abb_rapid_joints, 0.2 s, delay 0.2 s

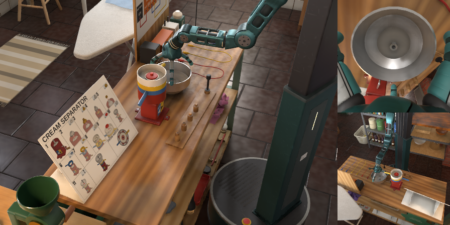R joints -31 16 72 -10 -50 -165, 481 225 93, 0 0 -100, -94 -33 0, 148, tips 0 -109 135, 95 55 137, -94 54 138. Torso joints 828. Base. Camera -805 1340 1290, 58 -49 -65, -64 -77 1
MoveAbsJ [-31.3,16.3,72.4,-10.1,-49.8,-164.6], vmax, fine, tool0;
g_MoveTo 147.8;
Set_thumb [0.0,-108.5,135.5];
Set_index [94.7,54.7,137.5];
Set_middle [-93.7,54.1,137.8];
Set_torso [828.2];
Set_base [0.0,0.0,0.0];

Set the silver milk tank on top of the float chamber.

MoveAbsJ [-31.3,16.8,68.2,-10.8,-45.9,-163.5], vmax, fine, tool0;
Set_thumb [0.0,-108.3,135.9];
Set_index [94.7,54.6,137.4];
Set_middle [-94.0,54.1,137.7];
Set_base [0.2,0.0,0.0];
